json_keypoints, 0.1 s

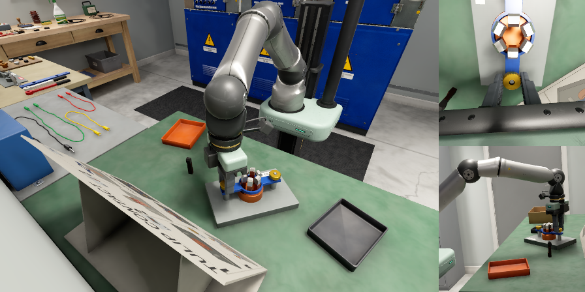R 685 113 77, 0 0 -100, 53 85 0, 27. Camera 993 332 486, -63 -48 -62, -59 80 -2
{"arm": {"points": [685.1, 112.6, 196.9, 672.7, 92.9, 76.9, 697.6, 132.6, 76.9]}}

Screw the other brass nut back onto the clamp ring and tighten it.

{"arm": {"points": [684.9, 112.5, 197.0, 676.3, 107.8, 77.0, 693.8, 117.4, 77.0]}}
